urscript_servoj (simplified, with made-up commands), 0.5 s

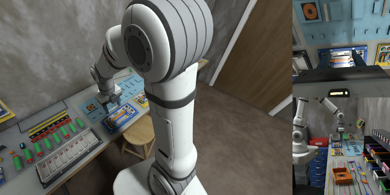R joints -19 8 123 0 48 -4, 438 126 47, 1 0 -100, 39 -92 0, 64. Torso joints 349. Camera -3 120 557, 63 -26 -73, -38 -92 0
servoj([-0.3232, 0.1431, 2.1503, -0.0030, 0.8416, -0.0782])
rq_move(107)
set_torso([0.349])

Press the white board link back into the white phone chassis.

servoj([-0.3147, 0.0074, 2.3421, -0.0033, 0.7907, -0.0863])
rq_move(125)
